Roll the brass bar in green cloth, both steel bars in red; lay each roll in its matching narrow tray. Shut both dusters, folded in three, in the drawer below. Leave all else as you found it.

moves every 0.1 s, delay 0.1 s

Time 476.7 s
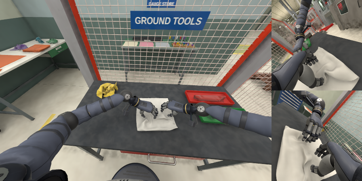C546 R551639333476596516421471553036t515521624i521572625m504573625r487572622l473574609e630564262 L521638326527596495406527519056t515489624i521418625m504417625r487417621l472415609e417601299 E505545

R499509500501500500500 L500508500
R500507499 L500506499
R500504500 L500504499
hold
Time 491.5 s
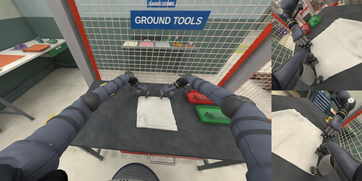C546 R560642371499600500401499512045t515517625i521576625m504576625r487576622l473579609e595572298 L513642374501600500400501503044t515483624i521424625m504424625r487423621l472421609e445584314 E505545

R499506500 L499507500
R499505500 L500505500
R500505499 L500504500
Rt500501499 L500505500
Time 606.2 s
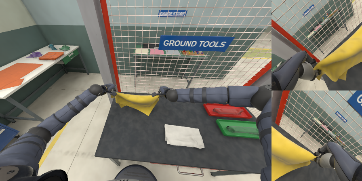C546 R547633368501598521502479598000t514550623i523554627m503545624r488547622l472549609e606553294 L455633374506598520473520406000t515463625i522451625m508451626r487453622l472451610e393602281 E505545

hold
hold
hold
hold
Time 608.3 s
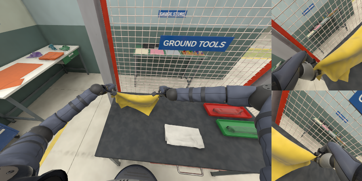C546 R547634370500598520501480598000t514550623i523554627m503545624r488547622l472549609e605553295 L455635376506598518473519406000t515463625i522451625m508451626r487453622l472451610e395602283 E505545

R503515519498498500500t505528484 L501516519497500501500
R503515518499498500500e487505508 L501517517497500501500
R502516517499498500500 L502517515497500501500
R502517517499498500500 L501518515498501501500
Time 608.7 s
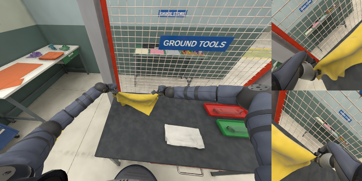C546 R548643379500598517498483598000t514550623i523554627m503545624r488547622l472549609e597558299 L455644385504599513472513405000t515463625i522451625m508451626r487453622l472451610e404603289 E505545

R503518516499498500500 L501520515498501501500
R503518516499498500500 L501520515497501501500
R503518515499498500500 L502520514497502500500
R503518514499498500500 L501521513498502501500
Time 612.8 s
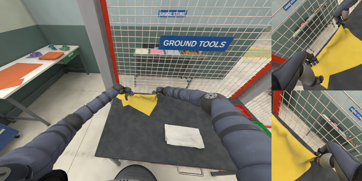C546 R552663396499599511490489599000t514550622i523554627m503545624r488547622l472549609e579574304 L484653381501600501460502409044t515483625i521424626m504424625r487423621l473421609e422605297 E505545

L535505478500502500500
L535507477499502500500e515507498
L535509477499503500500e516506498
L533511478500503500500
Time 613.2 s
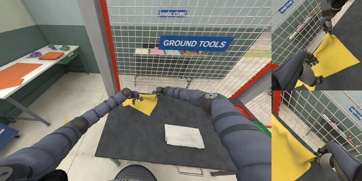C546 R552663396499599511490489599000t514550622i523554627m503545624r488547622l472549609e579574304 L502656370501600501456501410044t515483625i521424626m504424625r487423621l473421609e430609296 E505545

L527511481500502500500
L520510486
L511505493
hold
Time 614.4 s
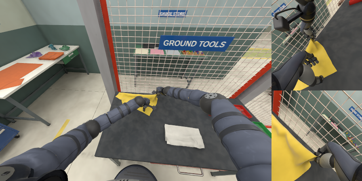C546 R552663396499599511490489599000t514550622i523554627m503545624r488547622l472549609e579574304 L522665361501600500451501413044t515483625i521424626m504424625r487423621l473421609e443613293 E505545

L518519497
L516520497501502500500
L509519498
L503515500
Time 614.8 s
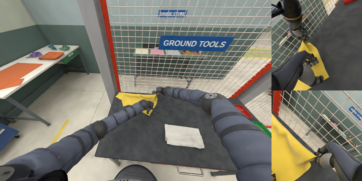C546 R552663396499599511490489599000t514550622i523554627m503545624r488547622l472549609e579574304 L530674360500600501447501415044t515483625i521424626m504424625r487423621l473421609e453613292 E505545

L500508500
hold
L499504500
hold
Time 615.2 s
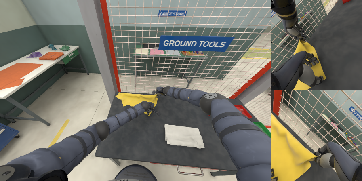C546 R552663397499599511490489599000t514550622i523554627m503545624r488547622l472549609e579574305 L531676360501600501447501415044t515483624i521424625m504424625r487423621l473421609e454613292 E505545

Lt501495500i500504500m500504500r500504500l500504500
L499504500500501500500t501488500i500512500m500511500r500512500l500512500
Li500512500m500511500l500512500
L499504501500501500500t500489500i500506500m500506500r500505500l500505500
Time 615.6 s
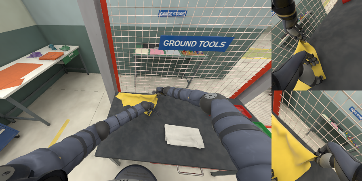C546 R552663396499599511490489599000t514550622i523554627m503545624r488547622l472549609e579574305 L531676360501600501446501416038t515481625i521428626m504428625r487427621l472425609e454613292 E505545

L499504501500501500500t500495500i500504500m500504500r500503500l500504500
L499504501500501500500t500496500
L498504501500501500500t501489497i500508498m500503499r500507500l500507500
L498504501500501500500t503477492i500514496m500506498r500507500l500507500
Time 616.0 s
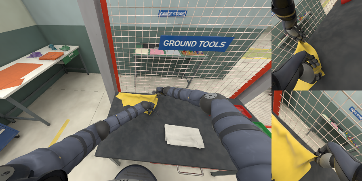C546 R552663396499599511490489599000t514550622i523554627m503545624r488547622l472549609e579574305 L531676361501600501445501417021t515472625i521436626m504436625r487435622l472434609e454613293 E505545

L499504501500502500500t503477492i500513496m500506498r500507500
L500502501t501490496i500506498m500504499l500503500
Lt501498500i499503500m500501501l500502500
R500500500 Lt501501501i499502500m500499501r500502500l500502500
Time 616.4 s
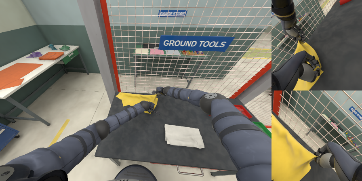C546 R552663396499599511490489599000t514550622i523554627m503545624r488547622l472549609e579574304 L531677361501600501443501418001t515458621i521443624m504442623r487443622l472440609e454612293 E505545

Lt501503501i500501500m500499501l500502500
L499503501t501503502i500501500r500503500l500503500
Lt500503502m500500501
Lt500503501i500499501
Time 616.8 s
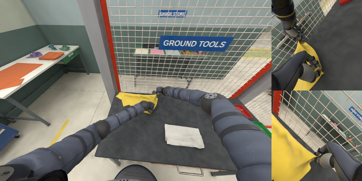C546 R552663396499599511490489599000t514550622i523554627m503545624r488547622l472549609e579574305 L531676361501600501443501418004t515462623i521445624m504441624r487446622l472444609e454612293 E505545

Lt500503501
Lt501500500i500501500m500501500r500501500l501501500
Lt501489496i500506498m500503499
Lt503477491i499512496m500506498
Lt504471486i499516493m500508497
L498502499499501501500r500501500l500501500
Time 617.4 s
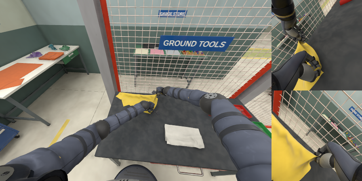C546 R552663396499599511490489599000t514550622i523554627m503545624r488547622l472549609e579574305 L531676361501600501443502418000t514459622i521445625m504444624r487447622l473445609e454612293 E505545

Lt505473486i499517492m501507497r500502500l500502500
Li498518492
Lm501507497r500502500l500502500
L500502499t503475487i494516493
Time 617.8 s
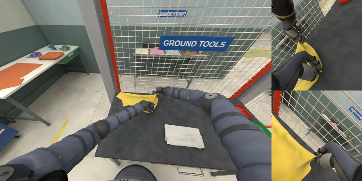C546 R552663396499599511490489599000t514550622i523554627m503545624r488547622l472549609e579574304 L531676361501600500442501418000t516456621i527447624m505445624r487449622l473447609e454612293 E505545

Li492514494
R501500500 Lm500508497r500501500
Li493515493l500501500
Li496517492
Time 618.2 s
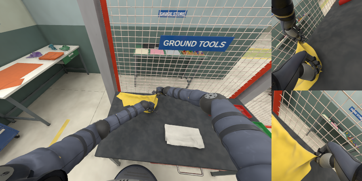C546 R552663396499599511490489599000t514550622i523554627m503545624r488547622l472549609e579574305 L531676361501600500442501418000t514455621i523447625m504445624r487450622l473448609e454612293 E505545

Li498518492
R499500500 Lt506476487m501510496
L498502500t505475487r500501500
hold
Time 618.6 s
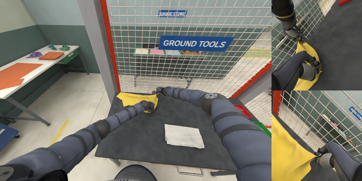C546 R552663396499599511490489599000t514550622i523554627m503545624r488547622l472549609e579574304 L532676361501600501442501418000t514455621i523447625m504445625r487450622l473449609e454612293 E505545

Ll500501500
hold
L498500500i497519491
L497495500500499500500
L496490500
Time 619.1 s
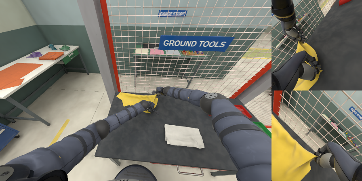C546 R552663396499599511490489599000t514550622i523554627m503545624r488547622l472549609e579574304 L531675361500600500443501418000t512455621i520446626m503444625r487451622l472450609e453612293 E505545

L497485499501500499500r500501500
L497483499501501499500t507475486i500520491m501511495e488497504
L497483499
L497486500501501500500
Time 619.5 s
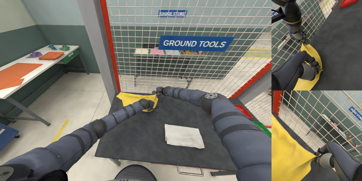C546 R552663396499599511490489599000t514550622i523554627m503545624r488547622l472549609e579574304 L530669361502600502442502418000t512455621i520446626m503444625r487452622l472450609e450612294 E505545

L498490500
L498494499500501500500t507475487
hold
R500500500
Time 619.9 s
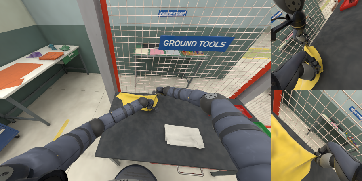C546 R552663396499599511490489599000t514550622i523554627m503545624r488547622l472549609e579574304 L529665360502600502441503419000t513454621i521446626m502444625r487452622l472450609e447611295 E505545

L500500500l500501500
Lm502511495
Lt507475486
Li498520491
R499498499 L498497500
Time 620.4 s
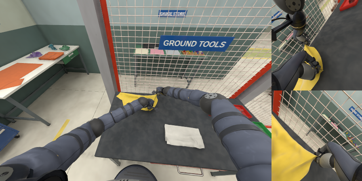C546 R552663396499599511490489599000t514550622i523554627m503545624r488547622l472549609e579574304 L529665360502600502441503419000t513454621i521446626m503444625r487452622l472451609e447611295 E505545

R499492498501499501500e510497498 L495490500501503499500
R499485497502499501500e517494496 L491482500501506499500t506474486r500501500
R499480495503499500500e520492496 L487476499501508499500
R498476494503498500500 L486473499501510499500i497520491
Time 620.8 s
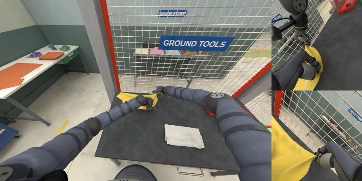C546 R551658395498599513489487599000t514550622i523554627m503545624r488547622l472549609e583572303 L526660360503600503436505423000t513454621i522447626m503444625r487452622l472451609e443611296 E505545

R497475493503498501500 L485472500501510499500m502512495
R496475492503499501500 L484472500501510499500
R496474491503499500500 L483472499501509499500
R495474490503499500500 L483472499500509498500
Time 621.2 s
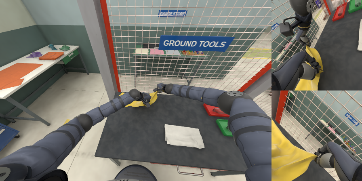C546 R549646392498598518486482597000t514550622i523554627m503545624r488547622l472549609e594566300 L518646360505600505424508435000t513454622i521447626m505444626r487453622l472451609e430605299 E505545

R494474488503500501500e517487492 L482473499500509498500m500512494
R493474487503500501500e515486493 L481473499501509498500
R492473486503500500500 L481473499501509498500i498521490
R492473485502500500500 L481473498501510498500
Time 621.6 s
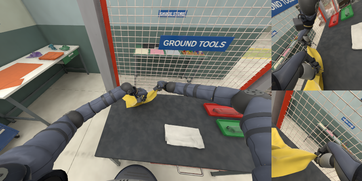C546 R546634386497597524486476596000t514550623i523554627m503545624r488547622l472549609e601561296 L510633360509599506416511447000t512454621i521447626m503444626r487453622l472451609e420600301 E505545

R493473484502500501500 L482474498501510499500
R493474484503500501500 L483474499500509499500
R492474484503500501500 L484474498500508498500
R492475484503500501500e510488493 L484474498501508498500
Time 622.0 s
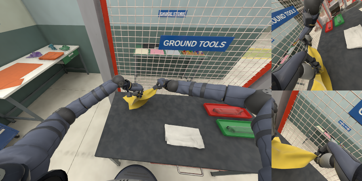C546 R543622380496596528487472595000t514550623i523554627m503545624r488547622l472549609e607557293 L503622359513599506410514459000t513454621i523448626m503444626r487453622l472451609e413595301 E505545

R492475483502500500500 L484475498501509498500
R492475482502500500500 L485475498500509498500
R492474482503500500500 L485474498500508498500e490485502
R493475481503501501500 L486475497500508498500
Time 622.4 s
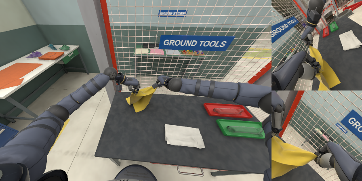C546 R540610372496595532487468594000t514550623i523554627m503545624r488547622l472549609e611552290 L496610358516599505406517471000t513454621i523448626m503444626r487453622l472451609e407589302 E505545

R493476480503501501500 L487475496500508498500
R493476480503500500500 L488476496500508498500
R493475481503500500500 L489476497500508498500
R493475481e503488496 L490475496500507499500
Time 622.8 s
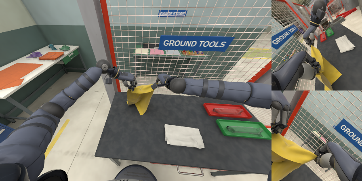C546 R537599363496593537488463592000t514550623i523554627m503545624r488547622l472549609e613549287 L491599356520598503403520484000t513454621i523448626m503444626r487453622l472451609e404585303 E505545

R493476481503501501500e503486496 L492475495500506499500
R494475480504501501500e502489496 L492474494500505499500i497519491
R495475480503500500500 L493475493500505499500
R495475481503500500500 L494474492500505499500
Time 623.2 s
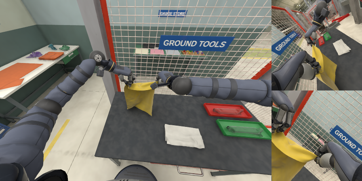C546 R534589356495591541490459590000t514550623i523554627m503545624r488547622l472549609e615544285 L487589354521598502403522491000t512453621i521448626m503444626r487453622l472451609e403582303 E505545

R495476481503501500500 L494476491499505499500
R496477482503501500500 L495477492500505499500
R496480485503500501500 L496481493500504499500
R497487489502500501500e501490497 L498486494500503499500
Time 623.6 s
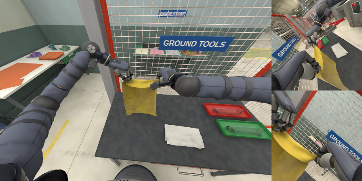C546 R532578347495589546491454588000t514550623i523554627m503545624r488547622l472549609e616540283 L485578350524597500403524499000t512453621i520448626m503444626r487453622l472451609e403577305 E505545

R499494495e499493499 L500493497
Re500499500
L500500501
hold
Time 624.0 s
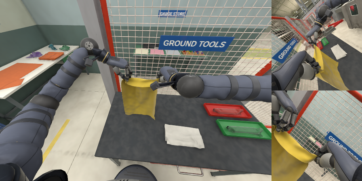C546 R532576346495588547491453588000t514550623i523554627m503545624r488547622l472549609e616538283 L485576349524597500403524500000t512453621i520448626m503444626r487453622l472451609e403576305 E505545

hold
hold
hold
hold
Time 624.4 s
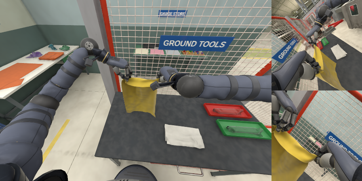C546 R532576346495588547491453588000t514550623i523554627m503545624r488547622l472549609e616538283 L485576349524597500403524500000t512453621i520448626m503444626r487453622l472451609e403576305 E505545

hold
hold
hold
hold
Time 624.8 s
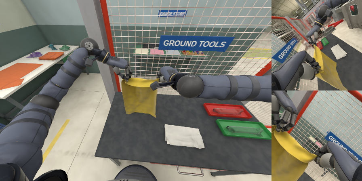C546 R532576346495588547491453588000t514550623i523554627m503545624r488547622l472549609e616538283 L485576349524597500403524500000t512453621i520448626m503444626r487453622l472451609e403576305 E505545

hold
hold
hold
hold
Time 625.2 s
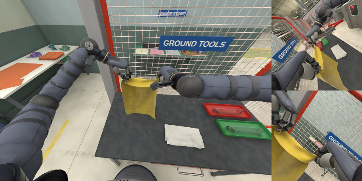C546 R532576346495588547491453588000t514550623i523554627m503545624r488547622l472549609e616538283 L485576349524597500403524500000t512453621i520448626m503444626r487453622l472451609e403576305 E505545

hold
hold
hold
hold
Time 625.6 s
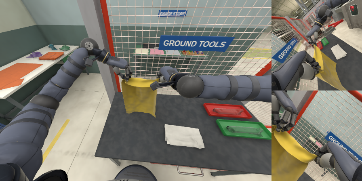C546 R532576346495588547491453588000t514550623i523554627m503545624r488547622l472549609e616538283 L485576349524597500403524500000t512453621i520448626m503444626r487453622l472451609e403576305 E505545

hold
hold
hold
hold
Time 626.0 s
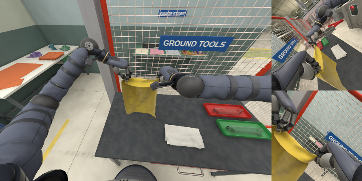C546 R532576346495588547491453588000t514550623i523554627m503545624r488547622l472549609e616538283 L485576349524597500403524500000t512453621i520448626m503444626r487453622l472451609e403576305 E505545

hold
hold
hold
hold
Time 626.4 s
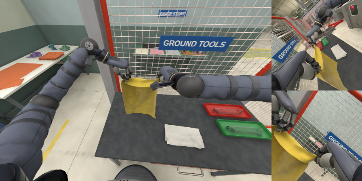C546 R532576346495588547491453588000t514550623i523554627m503545624r488547622l472549609e616538283 L485576349524597500403524500000t512453621i520448626m503444626r487453622l472451609e403576305 E505545

B494500499
B484500499
B473500500
B462500500
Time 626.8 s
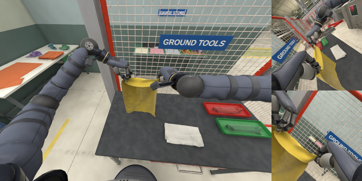C546 R532577345495589546491454588000t514550623i523554627m503545624r488547622l472549609e616538281 L485577349524597499403524500000t512453621i520448626m503444626r487453622l472451609e402576303 E505545

B452500500
B445500500
R500498497 B440500500
B437500499
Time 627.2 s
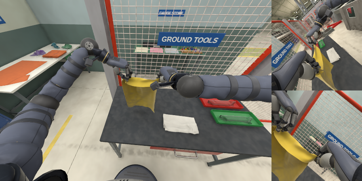C546 R532576346495588547491453588000t514550623i523554627m503545624r488547622l472549609e616538283 L485576349524597500403524500000t512453621i520448626m503444626r487453622l472451609e403576305 E505545

B437500499
B439500499
B444500500
B450500500
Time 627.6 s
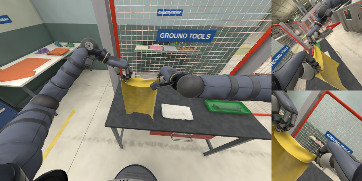C546 R532576346495588547491453588000t514550623i523554627m503545624r488547622l472549609e616538287 L485576349524597500403524500000t512453621i520448626m503444626r487453622l472451609e403576309 E505545

B459500500
B469500500
B481500500
B492500500
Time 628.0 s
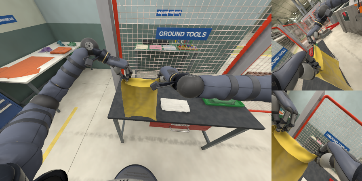C546 R532576346495588547491453588000t514550623i523554627m503545624r488547622l472549609e616538285 L485576350524597501403524500000t512453621i520448626m503444626r487453622l472451609e403576308 E505545

hold
hold
hold
hold
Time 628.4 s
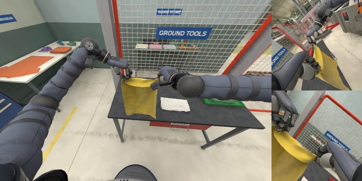C546 R532576346495588547491453588000t514550623i523554627m503545624r488547622l472549609e616538282 L485576349524597500403524500000t512453621i520448626m503444626r487453622l472451609e402576304 E505545

hold
hold
hold
hold
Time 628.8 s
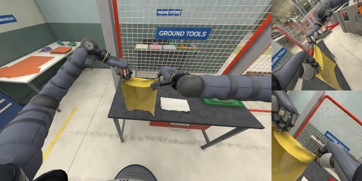C546 R532576346495588547491453588000t514550623i523554627m503545624r488547622l472549609e616538283 L485576349524597500403524500000t512453621i520448626m503444626r487453622l472451609e403576306 E505545

hold
hold
hold
hold
